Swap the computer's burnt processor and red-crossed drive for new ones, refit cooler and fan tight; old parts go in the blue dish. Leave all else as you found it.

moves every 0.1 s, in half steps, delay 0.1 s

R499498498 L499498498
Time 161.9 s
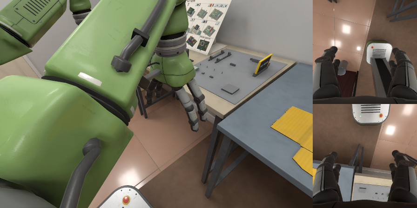C542 R503566313500600500428500569126t518426647i518574647m482574647r482426647e474519243 L442559371500600500572500431126t518574647i518426647m482426647r482574647e402518309

R499492498
R499480498
R499472498
R499474498
R499482498
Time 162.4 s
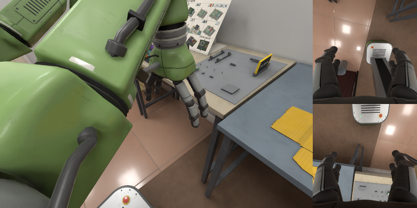C542 R503562313500600500428500569126t518426647i518574647m482574647r482426647e474518244 L442559371500600500572500431126t518574647i518426647m482426647r482574647e402518309

hold
hold
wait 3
R498498496
hold
R498498496
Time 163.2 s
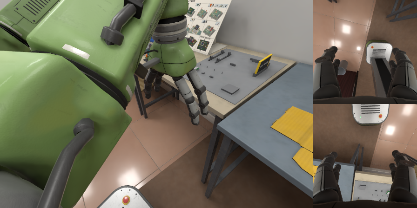C542 R503560313500600500428500569126t518426647i518574647m482574647r482426647e475516244 L442559371500600500572500431126t518574647i518426647m482426647r482574647e402518309

hold
hold
hold
Le501510502
hold
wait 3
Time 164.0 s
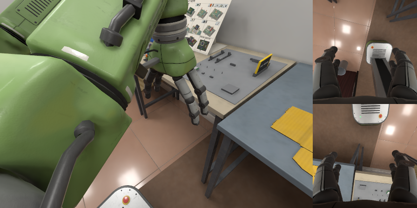C542 R503560313500600500428500569126t518426647i518574647m482574647r482426647e475517244 L442559371500600500572500431126t518574647i518426647m482426647r482574647e402519309

B501501500
B505504499
B511509497
B518514495
B525520494
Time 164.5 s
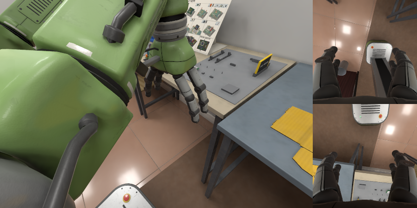C542 R503560315500600500428500570126t518426647i518574647m482574647r482426647e475517246 L443559374500600500572500430126t518574647i518426647m482426647r482574647e403519312

B532525492
B538530491
B543533489
B547536488
B550539487
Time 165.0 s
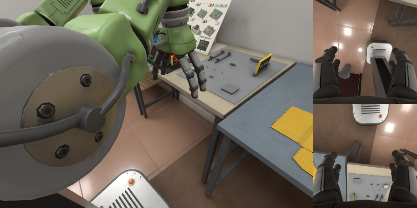C542 R508560338500600500431500572126t518426647i518574647m482574647r482426647e477517267 L449559398500600500569500428126t518574647i518426647m482426647r482574647e407519335

B553542487
B555543486
B557544486
B557544486
B557544486
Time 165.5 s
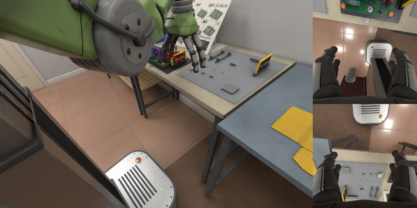C542 R516560370500600500434500575126t518426647i518574647m482574647r482426647e481517300 L461559433500600500566500425126t518574647i518426647m482426647r482574647e415519371

B555543486
B553542487
B550539488
B546535489
B541532489
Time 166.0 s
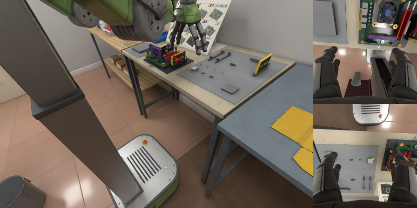C542 R525560401500600500438500579126t518426647i518574647m482574647r482426647e487517333 L473560467500600500562500422126t518574647i518426647m482426647r482574647e425519407

B536528491
B530524492
R497498495 B524519494
B517513496
L497498495 B510508498
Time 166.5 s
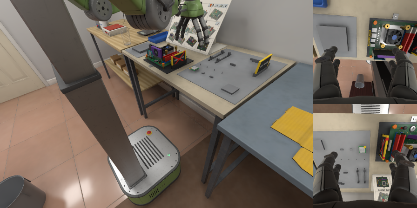C542 R532560419500600500440500580126t518426647i518574647m482574647r482426647e492517353 L482560486500600500560500420126t518574647i518426647m482426647r482574647e432519430

hold
hold
hold
hold
hold
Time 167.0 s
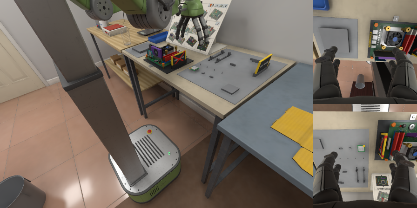C542 R532560420500600500441500580126t518426647i518574647m482574647r482426647e493517356 L482559487500600500559500420126t518574647i518426647m482426647r482574647e433519433

hold
hold
hold
hold
hold
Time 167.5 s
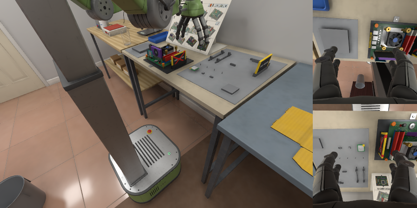C542 R532560420500600500441500580126t518426647i518574647m482574647r482426647e493517357 L482560488500600500559500420126t518574647i518426647m482426647r482574647e433519433

R499506498e500506500 L499506498e500506500
R499520498e500520500 L500520500e500520500
R500534500e500534500 L500534500e500534500
R500536500e500538500 L499536498e500538500
R499524498e500528500 L499526498e500528500
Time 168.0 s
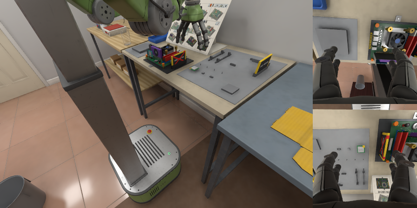C542 R532566420500600500441500580126t518426647i518574647m482574647r482426647e493521357 L482565488500600500559500420126t518574647i518426647m482426647r482574647e433523433

Le500512500
hold
R497500499
hold
hold
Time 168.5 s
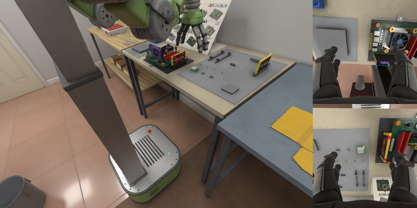C542 R532568420500600500441500580126t518426647i518574647m482574647r482426647e493524357 L482567488500600500559500420126t518574647i518426647m482426647r482574647e433527433

R499500498
hold
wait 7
R491500513t500502500i500499500m500499500r500501500 L496498511500468500500t500498500i500502500m500502500r500498500e504494505
R481500531t500507502i500489503m500489503r500511503 L494498525500436500500t500493503i500511504m500511504r500489504
R477500540t500502500i500498500m500498500r500502500 L494498534500424500500t500498500i500502500m500502500r500498500
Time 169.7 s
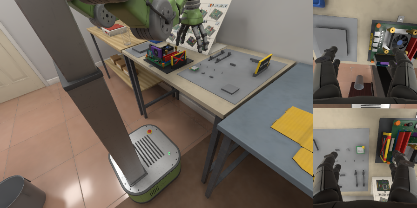C542 R532568421500600500441500580126t518427647i518573647m482573647r482427647e493524357 L482567488500600500566500425126t518573647i518427647m482427647r482573647e433526433

R477500540500502500500t500503499i500497499m500497499r500503499 L496498533500424500500t500497499i500503499m500503499r500497499
R477500540t500502499 L496496533502422499500
R476500538t500503500i500497499m500497499r500503499 L495496531502424499500t500497499i500502499m500502499r500498499
R478500537t500504500i500496500m500496500r500504500 L495496531501424502500t500496500i500504500m500504500r500496500
R478500537t500504500i500495500m500495500r500505500 L496498529501424502500t500496500i500505500m500505500r500495500
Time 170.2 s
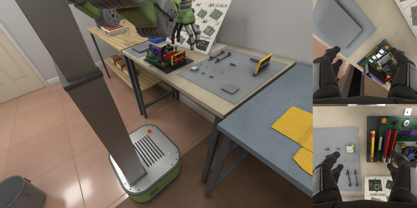C542 R526568432500600499441501581118t518433647i518567647m482567647r482433647e495525364 L481567498500600500599500486119t518568646i518433647m482433647r482567647e437529439

R477500540i500496500m500496500r500504500 L497498530500424500500t500496500i500504500m500504500r500496500
R477500540t500503500i500496500m500496500r500504500 L495496531502424499500t500497500i500504500m500504500r500496500
R479500539i500496500m500496500r500504500 L495496531502424499500t500498500i500504500m500504500r500496500
R478500537503502501500t500505500i500496500m500496500r500504500 L495496531500424500500t500497500i500504500m500504500r500496500
R478498537t500503500i500496500m500496500r500504500 L497496530500424500500t500497500i500504500m500504500r500496500
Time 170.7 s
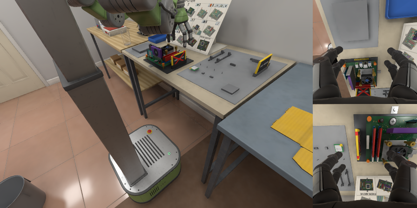C542 R520569443500600499441501581106t518438647i518560647m482560647r482440647e497525372 L480566506500600500584500554106t518562647i518440647m482440647r482560647e441531446

R478500537t500505500i500495500m500495500r500505500 L497496530500424500500t500494500i500504500m500504500r500496500
R476500538500500500500t500503500i500495500m500495500r500505500 L496498529500422500500t500497500i500504500m500504500r500496500
R476500538t500505500i500495500m500495500r500505500 L496498529500422500500t500495500i500504500m500504500r500496500
R479498539502502499500t500502500i500495500m500495500r500505500 L495496531503424501500t500498500i500504500m500504500r500496500
R479498539t500505500i500495500m500495500r500505500 L495496531501424502500t500495500i500504500m500504500r500495500
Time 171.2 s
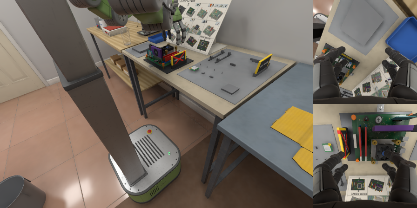C542 R514569454500600499442501582092t518445647i518553647m482553647r482447647e497524381 L479566515500600499529501596094t518555647i518446647m482446647r482554647e443531453

R478498537t500503500i500495500m500495500r500505500 L497496530500424500500t500497500i500505500m500505500r500495500
R479500536t500505500i500495500m500495500r500505500 L496496529502424499500t500495500i500505500m500505500r500495500
R479500534i500495500m500495500r500505500 L496496529502424499500t500492500i500505500m500505500r500495500
R481500529t500503500 L497496526500430500500t500497500i500505500m500505500r500495500
R488498517t500503500 L498496514500456500500t500499500
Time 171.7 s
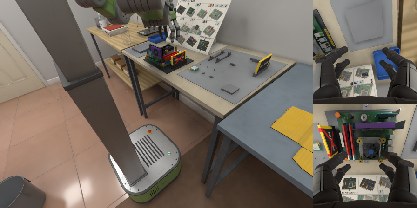C542 R508569464500600500443501582079t518451647i518546647m482546647r482454647e496523390 L478566524500600500460500592079t518548647i518452647m482452647r482547647e446531459

Rt500504500 L499496503t500499500
Rt500504500i500492500m500492500r500508500 Lt500497500
R500498496t500510499i500482498m500482498r500518498 Lt500494500i500512499m500512499r500488499
Rt500502500i500499500m500499500r500501500 Lt500499500i500501500m500501500r500500499
Rt500498500i500508500m500508500r500492500 Li500498500m500498500r500503500
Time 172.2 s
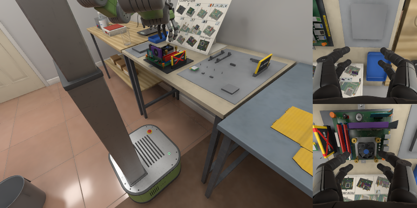C542 R507569467500600500443500582062t518458647i518536646m482536646r482464646e496523392 L478565526500600500443500582069t518543647i518458647m482458647r482541647e446531461

hold
L498498496i500497500m500497500
hold
hold
hold
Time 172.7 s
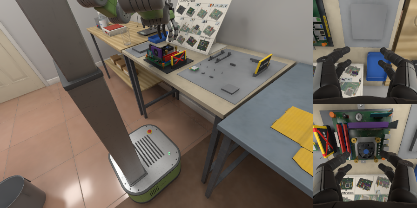C542 R507569467500600500443500582071t518457647i518544646m482544646r482456646e496523392 L478565526500600500443500582072t518544647i518456647m482456647r482544647e446531461

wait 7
R501498497
hold
R500498496
hold
hold
hold
hold
hold
R493518499500502500500t500502500i500496500m500496500r500504500
R489538501t500507500i500489500m500489500r500511500
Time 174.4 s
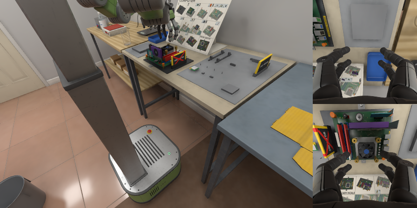C542 R507569467500600500443500582071t518457647i518544646m482544646r482456646e496523392 L478565526500600500443500582072t518544647i518456647m482456647r482544647e446531461

R491550500t500503500i500496500m500496500r500504500
R496550500t500499500i500502500m500502500r500498500
R498544496
R498532496
R501516497501500502500
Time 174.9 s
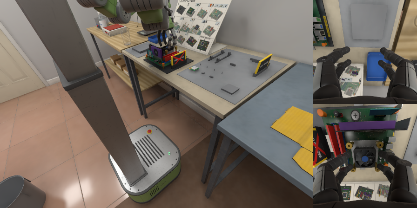C542 R505581467500600500444501583066t518459647i518540646m482540646r482460646e495528391 L478565526500600500443500582072t518544647i518456647m482456647r482544647e446531461

R499504498
hold
hold
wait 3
Rt500506500i500494500m500494500r500506500
Rt500511500i500489500m500489500r500511500
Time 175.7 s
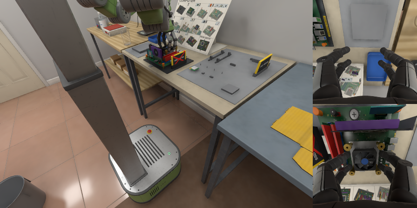C542 R505583467499600500444500583067t518458647i518541646m482541646r482459646e495528391 L478565526500600500443500582072t518544647i518456647m482456647r482544647e446531461

Rt500506499i500491499m500491499r500509499
Rt500500499i500499500m500499500r500501500
Rt500509498i500489498m500488498r500511498
Rt500519496i500476494m500475494r500524494
Rt500526493i500466489m500466489r500535489
hold
Rt500524493
Rm500466489
hold
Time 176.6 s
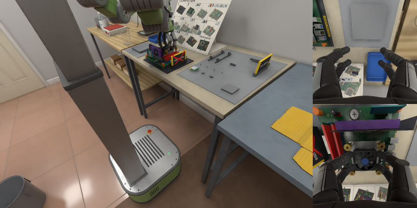C542 R505583467499600500444500583052t518466646i518534646m482534646r482466646e495528391 L478565526500600500443500582072t518544647i518456647m482456647r482544647e446531461

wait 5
R499490498
R499482498
R500476500
R500480496
R501478497
R501472497
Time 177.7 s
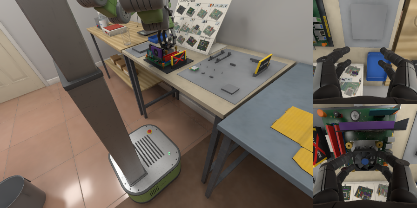C542 R505579467500600500444500583052t518466646i518534646m482534646r482466646e495527391 L478565526500600500443500582072t518544647i518456647m482456647r482544647e446531461

R501460497
R505450496
R513454490
R525464484
R543480478
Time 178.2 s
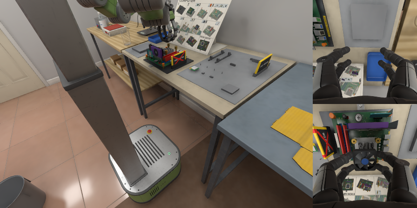C542 R507569466499600500444500583052t518466646i518534646m482534646r482466646e496524392 L478565526500600500443500582072t518544647i518456647m482456647r482544647e446531461

R559492470
R577498462
R590502456i500466489m500481494r500520493
R595502453t500518496i500474493m500505503r500495503
R599502451499500498500t500513497i500481496m500512505r500488505
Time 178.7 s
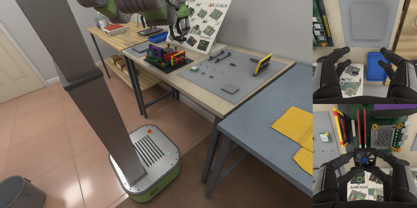C542 R526568458499600500444499583052t518466646i518534646m482507639r482494638e501523387 L478565526500600500443500582072t518544647i518456647m482456647r482544647e446531461

R599500451t500509499i500486498m500515506r500485506
R599502451t500506499i500490498m500514504r500486504
R599502451t500505500i500492499m500511503r500489503
R599500451t500506499m500506501r500494501e536488492
R599500451t500510498i500487497m500498499r500502499e539486495
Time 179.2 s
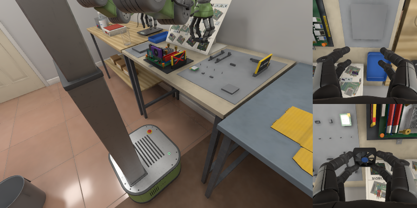C542 R553568445499600500444500583054t518465647i518535646m482525645r482475645e510522383 L478565526500600500443500582072t518544647i518456647m482456647r482544647e446531461

R599500451t500516496i500479495m500488496r500512496e542488496
R599502451t500519496i500474493m500484495r500516495e546490498
R598500454m500489496r500511496e548486499
R595502453t500514497i500478495m500499500r500501500e550484498
R591502455t500510498i500484497m500509503r500492503
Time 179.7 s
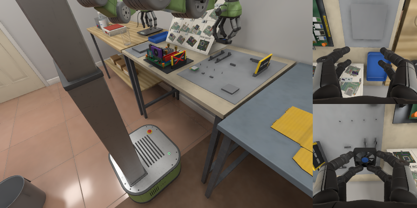C542 R579569433499600500444500583052t518466647i518534646m482511641r482489641e522519382 L478565526500600500443500582072t518544647i518456647m482456647r482544647e446531461

R579508461t500507499i500489498m500513504r500487504
R564514468t500505499i500492499m500512503r500487503
R546528476t500504499i500493499m500509502r500491502
R530542484t500508498i500489498m500501500r500499500
R514556491t500514497i500481496m500491498r500510498 L499498498
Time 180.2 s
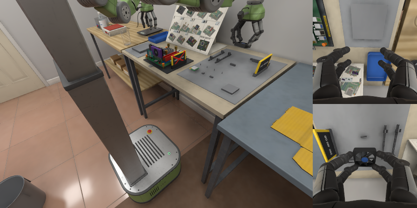C542 R597574425499600500444500583054t518465647i518535646m482526645r482474645e533516381 L478565526500600500443500582072t518544647i518456647m482456647r482544647e446531461

R505562496t500521494i500471491m500480493r500520493
R499566498t500522494i500469490m500481493r500519493
R497566499t500522495i500470492m500489497r500511497
R496556500t500517497i500477495m500503503r500497503
R496538502t500513498i500482497m500511505r500489505
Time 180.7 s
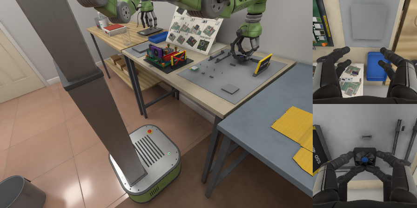C542 R599591424499600499444500583051t518467646i518534646m482507640r482493640e535520381 L478565526500600500443500582072t518544647i518456647m482456647r482544647e446531461

R496520502t500510498i500485498m500513504r500487504
R497508499t500508499i500487498m500513504r500487504
Rt500506499i500489498m500514504r500487504
Rt500505500i500491499m500513504r500487504
Ri500495500
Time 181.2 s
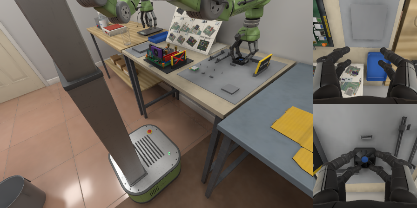C542 R599593424501600500444500583047t519468646i518531646m482519644r482482644e535521382 L478565526500600500443500582072t518544647i518456647m482456647r482544647e446531461

R496512497i500496500m500507503r500492503
R496514495i500497500m500507502r500492502
R496518495m500507502
R496520495t500503499
R498500496t500502499i500498500m500507502r500492502
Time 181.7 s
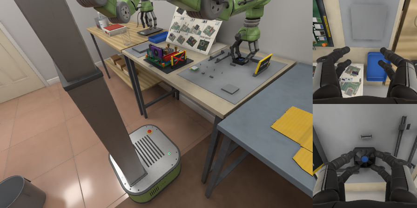C542 R599593425501600500444500583047t519468647i518531647m482522644r482479644e535521382 L478565526500600500443500582072t518544647i518456647m482456647r482544647e446531461

hold
R499502498500500500500
hold
hold
hold
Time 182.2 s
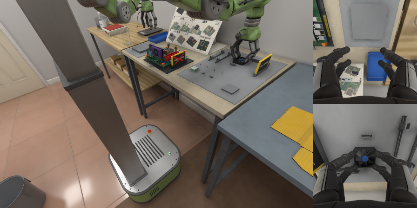C542 R599593425501600500444500583044t519470646i518530647m482527646r482473645e535521381 L478565526500600500443500582072t518544647i518456647m482456647r482544647e446531461

Rt500499500i500501500m500504501r500495501
Rm500505501
Rm500506502r500494502
hold
Rm500505502r500495502
Rm500502500
R494496496m500499499r500495501
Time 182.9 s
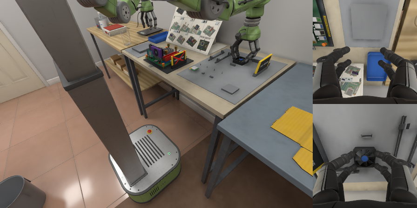C542 R599593425501600500444500583045t519469646i518530647m482533648r482471646e535521382 L478565526500600500443500582072t518544647i518456647m482456647r482544647e446531461

R494476496m500498499
R496452497r500498500
R499432498r500502500
R496428500
R489434505
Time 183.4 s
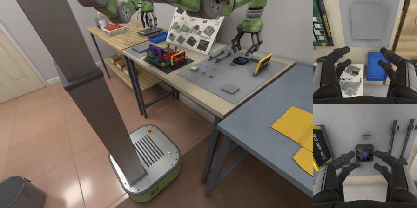C542 R599582424501600500444500583045t519469646i518530647m482531647r482468647e534520381 L478565526500600500443500582072t518544647i518456647m482456647r482544647e446531461

R479448512
R466464518499502503500
R451478527499508503500i500498500m500498500r500503499
R435488540498516501500t500507499i500489498m500489498r500512497
R421496548500522500500t500503501i500497500m500497500r500503500
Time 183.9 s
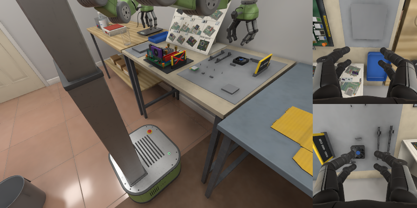C542 R590572430500600500447500585044t519469646i518529646m482530647r482470647e530518382 L478565526500600500443500582072t518544647i518456647m482456647r482544647e446531461

R412498553500526500500t500506499i500492498m500492498r500508498
R407498555501528502500t500500501i500502501m500501501r500498501
R406498558501528502500
R406500558501528502500t500499501i500501501m500501501r500499501
R407498555501528502500t500505498i500492498m500493498r500507498
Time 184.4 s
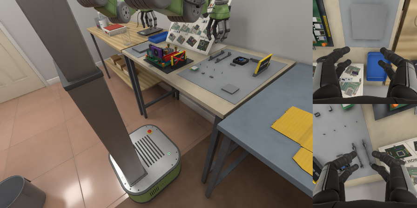C542 R567572445501600500469500595036t519474647i518525646m482525646r482475646e519522385 L478565526500600500443500582072t518544647i518456647m482456647r482544647e446531461

R407498555501528502500t500501500i500499500m500499500r500501500
R407498555500528500500t500507498i500491498m500491498r500509498
R407498555500528500500t500500501i500501501m500501501r500499501
R407498555501528502500t500502500i500497500m500497500r500503500
R407498557501528502500t500508498i500489497m500489497r500511497
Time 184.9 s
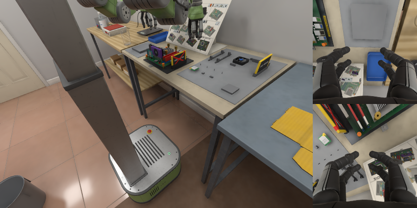C542 R542572460501600499495501600025t519478646i518519646m482519646r482480646e510524391 L478565526500600500443500582072t518544647i518456647m482456647r482544647e446531461

R407498555501528502500t499500500i500501500m500501500r500499500
R410496553501528502500t500505499i500494498m500494498r500506498
R416496551503526501500t500498501i500505502m500505502r500495502
R429498542503520501500t500501500i500498500m500498500r500501500
R446504530503514501500t500505499i500492498m500491498r500508498
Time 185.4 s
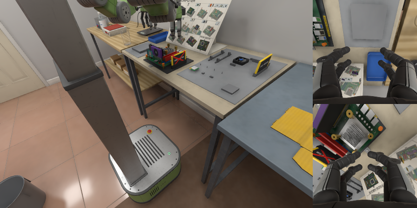C542 R518571475500600499520501598017t519482645i518515645m482516645r482484645e502523400 L478565526500600500443500582072t518544647i518456647m482456647r482544647e446531461

R463510520t500499501i500500501m500500501r500499501
R480520509i500506502m500506502r500495502
R490530502
R496538497
R500538496500500500500
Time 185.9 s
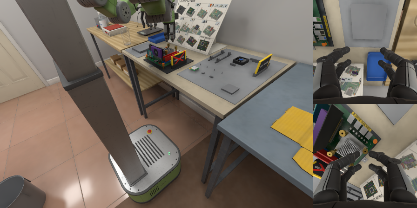C542 R511577479500600500524501597020t519482646i518518646m482518646r482482646e499524404 L478565526500600500443500582072t518544647i518456647m482456647r482544647e446531461

R501532497
R499522498
R498510496
hold
hold
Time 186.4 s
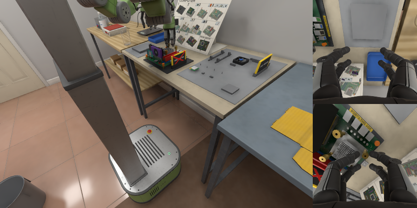C542 R511583479500600499524501597021t519481646i518518646m482519647r482482646e498525403 L478565526500600500443500582072t518544647i518456647m482456647r482544647e446531461

R501498497
Rt500505500i500495500m500495500r500504500
R504498498
R504498500t500505500i500495500m500495500r500504500
Rt500501500i500499500m500499500
R501498497502500499500t500504498i500494498m500495498r500505498
